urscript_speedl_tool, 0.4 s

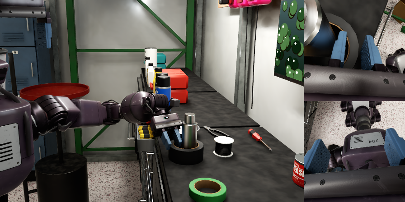R -264 39 626, 0 100 0, -70 0 -72, 94. L 70 389 965, 30 60 -74, -94 5 -34, 27. Camera 451, 0 24 97, 100 0 0

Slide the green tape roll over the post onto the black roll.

speedl(in_tool([0.000, 0.000, 0.000, 0.00, 0.00, 0.00]), a=5) # right
rq_move(0) # right
speedl(in_tool([0.080, 0.041, 0.029, 0.29, -0.02, -0.12]), a=5) # left
rq_move(162) # left
